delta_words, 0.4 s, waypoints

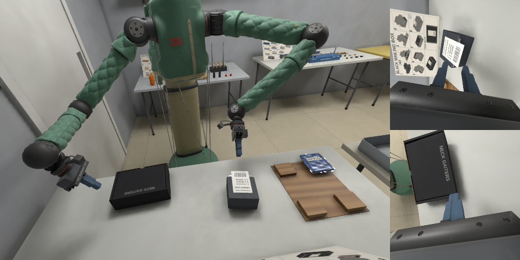R -419 528 422, 46 88 8, 17 0 -99, 0. L 158 574 600, -6 58 -81, 5 82 57, 31. Base. Camera 709, -5 58 82, 100 8 0

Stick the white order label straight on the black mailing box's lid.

R away 1 tipaway 0 L left 4 down 50 near 39 tipnear 18 tipleft 1 B500500500
